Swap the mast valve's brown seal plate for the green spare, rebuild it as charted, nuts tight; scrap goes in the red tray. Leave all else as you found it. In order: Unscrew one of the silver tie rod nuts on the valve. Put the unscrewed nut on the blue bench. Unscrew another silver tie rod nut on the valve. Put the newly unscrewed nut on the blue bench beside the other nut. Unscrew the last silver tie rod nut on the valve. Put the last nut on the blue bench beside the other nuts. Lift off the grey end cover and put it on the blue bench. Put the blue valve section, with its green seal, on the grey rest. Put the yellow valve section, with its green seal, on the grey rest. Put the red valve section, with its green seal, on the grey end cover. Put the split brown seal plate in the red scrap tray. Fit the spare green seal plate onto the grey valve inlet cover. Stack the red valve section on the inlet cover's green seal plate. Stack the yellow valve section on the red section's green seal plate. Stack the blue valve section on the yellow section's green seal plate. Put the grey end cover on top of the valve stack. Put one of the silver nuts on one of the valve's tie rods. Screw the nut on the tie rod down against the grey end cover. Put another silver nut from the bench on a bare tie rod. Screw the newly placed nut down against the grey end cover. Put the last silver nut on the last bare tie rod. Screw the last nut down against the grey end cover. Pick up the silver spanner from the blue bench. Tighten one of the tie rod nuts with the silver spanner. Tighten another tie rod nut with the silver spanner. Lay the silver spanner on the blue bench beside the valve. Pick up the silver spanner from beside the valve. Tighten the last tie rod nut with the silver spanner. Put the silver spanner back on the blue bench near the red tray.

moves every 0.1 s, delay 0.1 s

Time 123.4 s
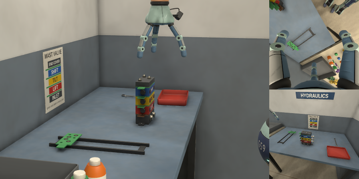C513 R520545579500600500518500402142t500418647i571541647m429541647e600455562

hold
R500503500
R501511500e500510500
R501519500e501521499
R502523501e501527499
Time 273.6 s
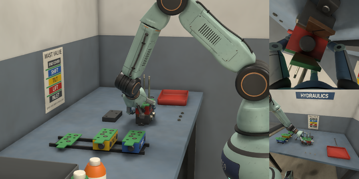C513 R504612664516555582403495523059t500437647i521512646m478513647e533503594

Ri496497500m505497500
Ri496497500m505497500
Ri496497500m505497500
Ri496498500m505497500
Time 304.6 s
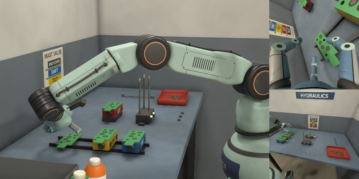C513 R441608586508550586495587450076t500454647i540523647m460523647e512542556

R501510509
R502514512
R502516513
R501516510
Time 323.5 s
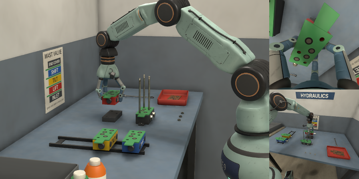C513 R471601672499600500403499523045t500447646i514512643m486512643e536510618

R509447496500499499500i499481494m502480494
R516451493
R523458490
R528469488
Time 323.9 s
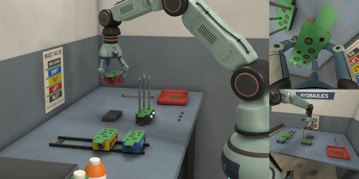C513 R476580670499600500403499523045t500446646i514512643m485512643e543500613

R527480488
R521488491
R512493495
R505496498
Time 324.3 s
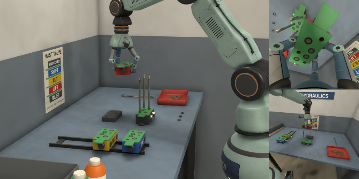C513 R487574666499600500403499522045t500446646i514511643m486512643e550493608

R501496499
hold
R500496499500500498500
hold
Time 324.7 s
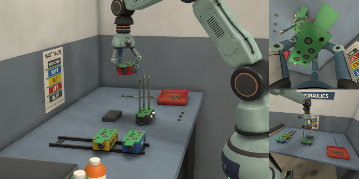C513 R487574665499600500403499522045t500446646i514511643m486512643e550493608

hold
R509496499
R518496498
R528496496501500500500
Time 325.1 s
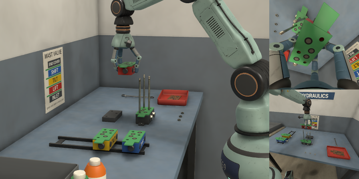C513 R489574665500600500403500522045t500446646i514512643m486512643e552491607

R535498495502500500500
R533500496502500500500
R525502497501500500500
R514504498
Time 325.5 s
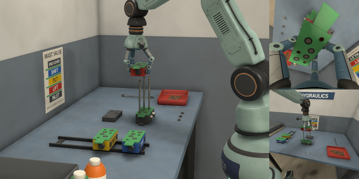C513 R503575664498600503403497522045t500446646i514511643m486511643e560485601

R505504499
R500504500
R500503499
R501500499
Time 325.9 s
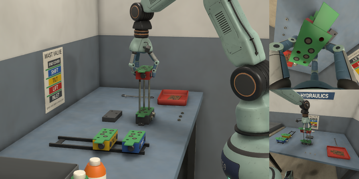C513 R505579664498600503403497522045t500446646i515511643m486511643e560485601

hold
hold
hold
R500500500
R500503500
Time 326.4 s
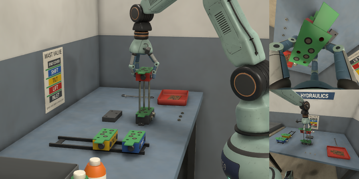C513 R505580664498600503403497523045t500446646i515511643m486511643e560485602

R500503500
R501502499
hold
Ri499482495m501481494
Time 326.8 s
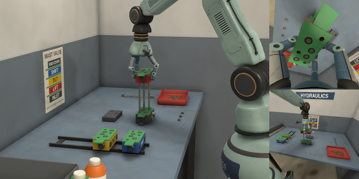C513 R505581664498600503403498522045t500446646i515511643m486511643e559486602

hold
hold
R501497500497500501500
R501493501496500502500
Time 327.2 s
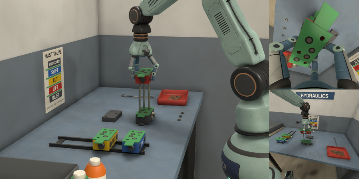C513 R505582664499600503403498522045t500446646i515511643m486511643e559486603

R500490502497500502500
R500491501
hold
R500498500
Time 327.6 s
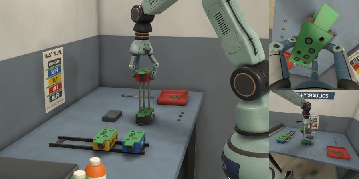C513 R505580664496600499403496523045t500445646i515511643m486511643e559486603

R501502500
R501504500
R500503500m500482495
hold
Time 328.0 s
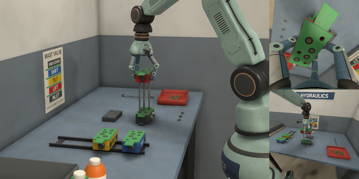C513 R505581664496600499403497523045t500445646i515511643m486511643e559486604

hold
R501498500501500500500
R501494500501500501500
R501493499
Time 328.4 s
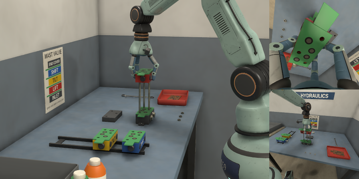C513 R505581664497600500403497523045t500445646i515511643m486511643e559486603

R501493499
R501494499
R501497499
R501501499
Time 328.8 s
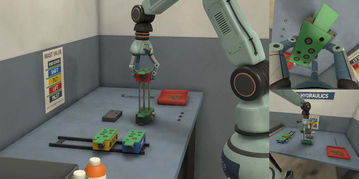C513 R505581664495600500403496523045t500445646i515511643m485511643e560486603

R500504499
R500502499
hold
hold
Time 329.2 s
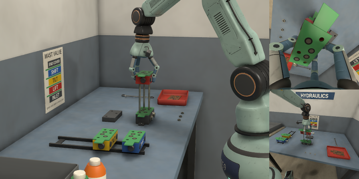C513 R505583664495600500403495523045t500445646i515511643m485511643e559486603

hold
hold
R501495500
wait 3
R501499498502500498500
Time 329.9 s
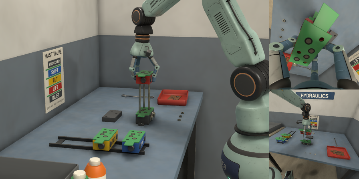C513 R505583664495600500403495523045t500445646i515511643m485511643e559486603

R501502497503500497500
R501504498
R501505499
R501506499
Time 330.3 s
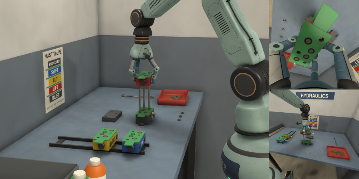C513 R505585664497600503403496523045t500445646i514511643m485511643e559486603

R501505499
hold
R502498499
hold
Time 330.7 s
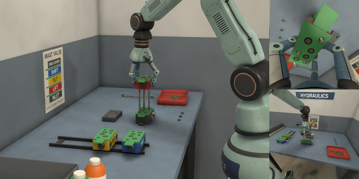C513 R505588664497600503403496523045t500446646i514511643m485511643e558487603

hold
R501501499502500499500
R501506499504500498500
R501506498510500496500
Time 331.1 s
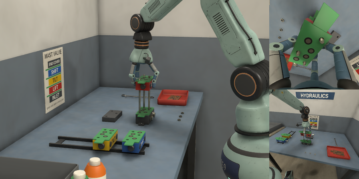C513 R505590664498600506403497523045t500446646i514511643m485511644e557487603

R501503497516500495500
R501502495520499494500
R501502495520499494500i501483496m502482494
R501503496521500494500
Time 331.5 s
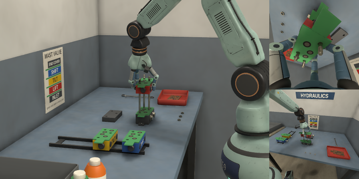C513 R505592663504595532402497521045t500446646i513511643m484511644e557485596

R501504496521500494500
R500504496521500494500
R501504496521500493500i486488490m518488487
R501505496521499493500
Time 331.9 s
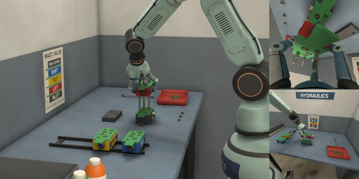C513 R505595663511580559402498521045t500446646i513512642m484512644e554487592

R500505496522499494500
R499505497521500495500i490485492m508486493
R499508497519500495500i492484493m505485495
R500516497513499496500
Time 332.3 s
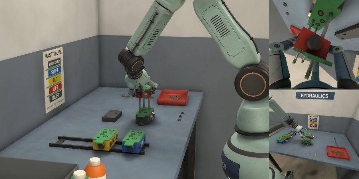C513 R505597663515558580402498520040t500447646i508513640m491513641e544492591

R500524498506499498500i495484494m505484494
R501528499
R501526499i497483495m505484493
R501521499
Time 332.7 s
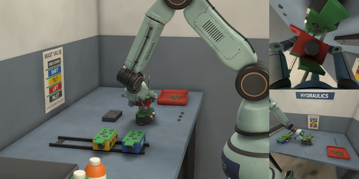C513 R505608663516553583402498519040t500447646i507513640m491513642e535500593

R501514499
R501510499i498483494m504483493
R501511500500500501500t500522497i496490496m505490495
Rt500508500i499496499m501496499
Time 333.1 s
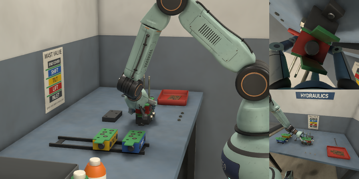C513 R505614663515553583402498519040t500447646i507513640m491513642e532504594

Rt500499500i501501501m499500500
Rt500497500i503501501m497501500
Rt500495500i505502501m496502500
Rt500484500i533515505m469514504
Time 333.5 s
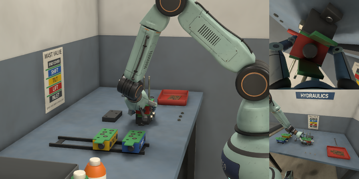C513 R505614663515553583402498519046t500443646i509515641m488515642e531504594

R501501500t500486500i544518504m457520502
Rt500493500i534511503m468512502
Rt500504500i516503501m486503500
Rt500508500
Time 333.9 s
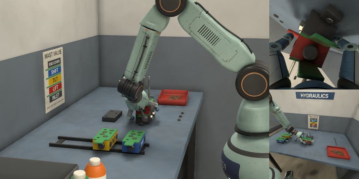C513 R505615663515553583402497519105t500432647i548529646m451530646e531504594

R500499500t500509500
R500498500t500508500
R500496500
R502494500i501500500
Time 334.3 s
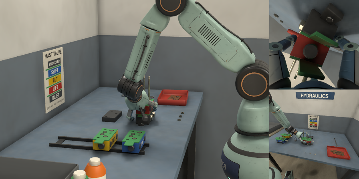C513 R505614663515553583402497519098t500442647i549529647m451529646e532503594

R503492499
R503492499
R503493499
R502496500
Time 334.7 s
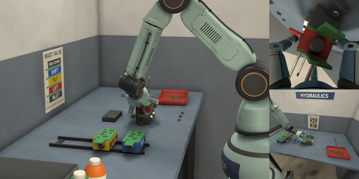C513 R507611662515553583402497519098t500443647i549529647m451529646e534501593

hold
hold
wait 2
R498495492
R497489483
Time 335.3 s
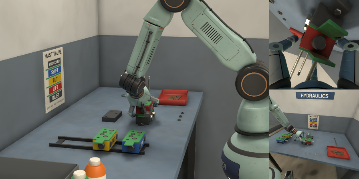C513 R507609661515553583402497519098t500443647i549529647m451529646e535500592

R495483474
R493479467
R493478464
R492478463
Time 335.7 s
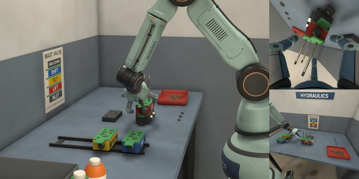C513 R504601647515553583402497519098t500443647i549529647m451529646e541494584

R490482463497500500500
R488486462493500501500t500495500i504502500m496502500
R485493458487500502500
R481500453482500503500
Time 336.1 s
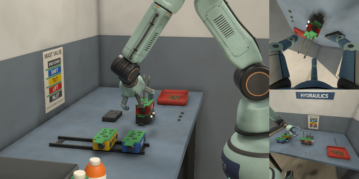C513 R499595629514562577402498519104t500440647i552530647m448530646e547490578

R478505451478501504500
R476508449474501505500
R474509448473500506500
R474510448473500506500
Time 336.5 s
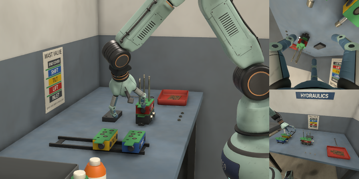C513 R490598606509586550402499520106t500438647i553531647m447531646e550488576

R474511448473500505500
R475510451474499505500
R479508457477500505500
R483507466481500504500
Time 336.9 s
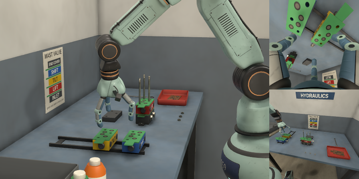C513 R480603582503599515402500520107t500438647i553531647m447531646e547489576

R487506476486500503500
R491504484490500502500
R496502493495500502500
hold
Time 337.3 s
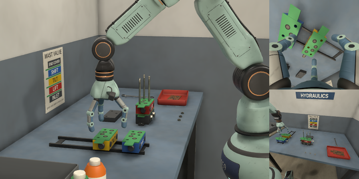C513 R476604574500600501402500520107t500438647i553531647m447531646e546491576

hold
hold
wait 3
R500501501
hold
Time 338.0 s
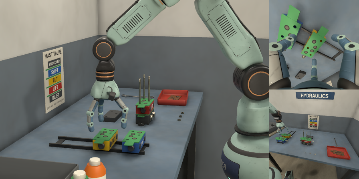C513 R476604574500600500402500520107t500438647i553531647m447531646e546491576

hold
hold
R496504505
R493509512
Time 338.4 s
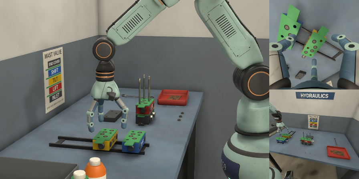C513 R475605575500600500402500520107t500438647i553531647m447531646e545491576

R490514518
R488518521
R492521515
R496522507
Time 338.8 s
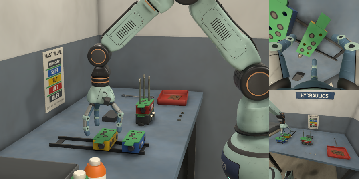C513 R471613583500600500402500520107t500438647i553531647m447531646e538496579

R499520502500500500500
R500516500
R500508500
hold
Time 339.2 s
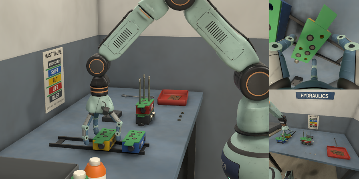C513 R470619583500600500402500520107t500438647i553531647m447531646e535499579

R501500500
Rt500515500i490494500m511493500
hold
Ri490494500m511494501
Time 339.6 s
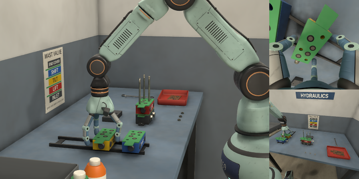C513 R471620583500600500402500520089t500448647i546527647m455526646e535499579

Rt500493500i490494500m511494501
Ri490494500m510494500
Ri489494500m511494500
Ri494497500m505497500
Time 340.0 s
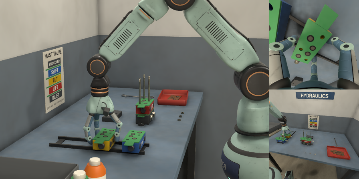C513 R470619583500600500402500520075t500442647i535520647m467519647e535499579

Ri495497500m504498500
Rt500506500i496498499m504498499
Rt500514499i488493496m513493496
Rt500512500i499499500m501499500
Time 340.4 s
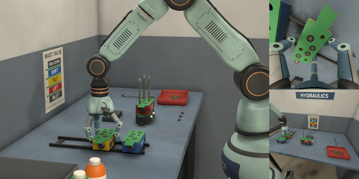C513 R470619583500600500402500520062t500447647i528517646m473516646e535499579

Rt500501500i499499500m500499500
Rt500511499i491493497m509492497
R499500500t500520497i479486490m521486490
Rt500526495i475483487m525483486
Rt500526495i482485490m518484489
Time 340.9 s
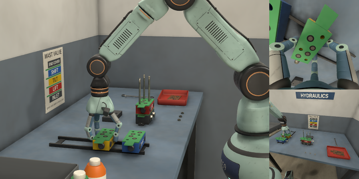C513 R470620583500600500402500520049t500448647i518515643m483515644e535499579

Rt500530493i489484493m511483492
Rt500528494i493483494m508482494
Ri494482494m507481493
hold
Ri494481493m506481492
R501496499i495481494m505481493
R501490499
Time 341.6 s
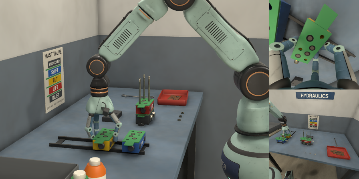C513 R470619583500600500402500520044t500448647i513514643m488513643e535499579

R500478500i496481494m504480493
R500463502
R502450508i497481493m503480493
R505446518i498481494m503480494
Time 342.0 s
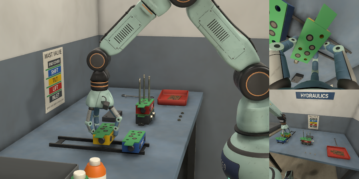C513 R470609584500600500402500520044t500447646i514513643m487512643e542493580

R507452530500501499500
R509462540i499481494m501480494
R511467546
R512470547
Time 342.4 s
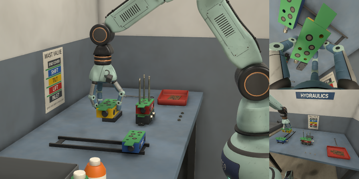C513 R474591598499600500402500520044t500446646i514512643m487512643e550488584

R512472547
R512473547500501499500
R512473549
R513476550
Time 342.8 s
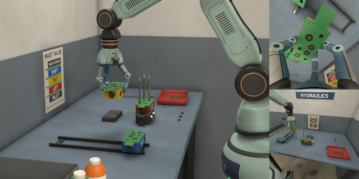C513 R478580620499600499402499521044t500446646i514511643m487511643e554486590

R512479548
R511483545
R511487544
R511490543500501499500
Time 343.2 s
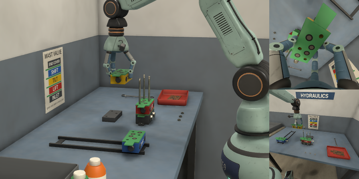C513 R483573641499600499402499521044t500446646i514511643m487511643e553487597

R511491543
R511492542
R509494535i500481495
R507494526
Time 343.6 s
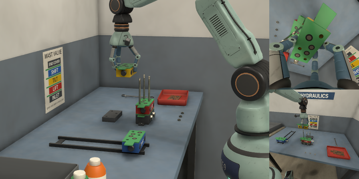C513 R487571659499600499402499522044t500446646i514511643m487511643e552491605

R504495515
hold
R501496500
hold
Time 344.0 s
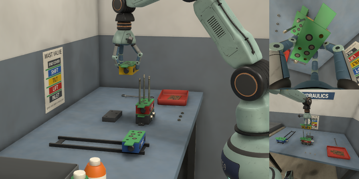C513 R488571665499600499402499522044t500446646i514511644m487511643e551492607

hold
R500496499
R500496499500501498500
R500496498
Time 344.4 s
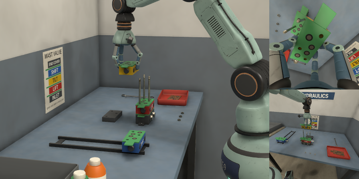C513 R488571665500600500403500522044t500446646i514511644m487511643e551492608

R500496498500500499500
hold
hold
R509496499
